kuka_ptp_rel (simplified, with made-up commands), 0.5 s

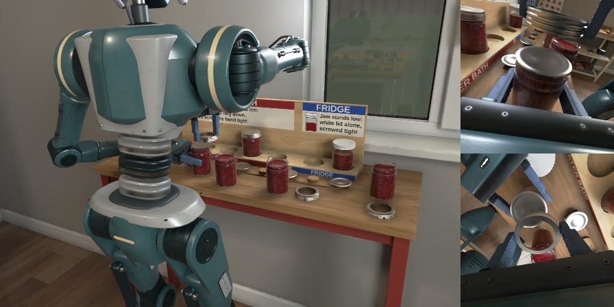R joints 90 6 -100 102 -92 80 -153, 345 52 146, -1 -1 -100, 94 -35 -1, 72. L joints -4 33 -22 100 110 -59 88, 346 74 59, 10 -98 -18, -99 -10 0, 67. Torso joints 478. Base. Camera -656 -590 531, 82 45 -36, 47 -88 -5

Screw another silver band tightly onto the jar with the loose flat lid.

R: PTP_REL {A1 -2.06, A2 -5.51, A3 -0.73, A4 -6.62, A5 -0.68, A6 -1.03, A7 -7.51}
R: GRIP(61.3)
L: GRIP(57.5)
